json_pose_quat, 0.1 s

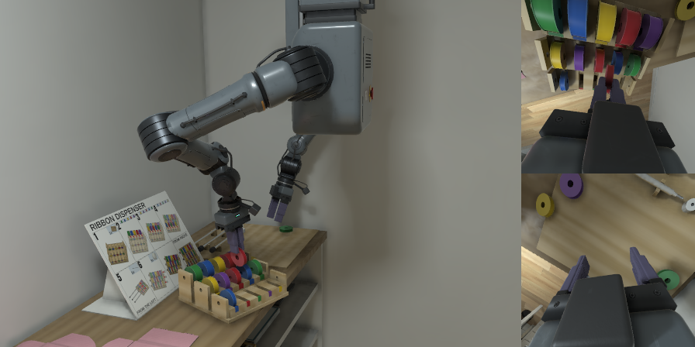R 302 -447 115, 26 29 -92, 58 -81 -9, 77. L 280 37 161, -7 -14 -99, -46 -87 15, 12. Base. Camera -230 1409 677, 29 -94 -20, -96 -29 -3
{"right": {"position": [0.302, -0.447, 0.115], "rotation": [0.099, -0.935, -0.294, -0.169], "gripper": 0.077}, "left": {"position": [0.280, 0.037, 0.161], "rotation": [0.075, 0.968, -0.240, -0.018], "gripper": 0.012}, "base": [0.000, 0.000, 0.000]}

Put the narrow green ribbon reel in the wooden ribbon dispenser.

{"right": {"position": [0.301, -0.496, 0.107], "rotation": [0.069, -0.955, -0.263, -0.119]}, "left": {"position": [0.264, 0.076, 0.153], "rotation": [0.039, 0.970, -0.241, -0.010], "gripper": 0.000}}
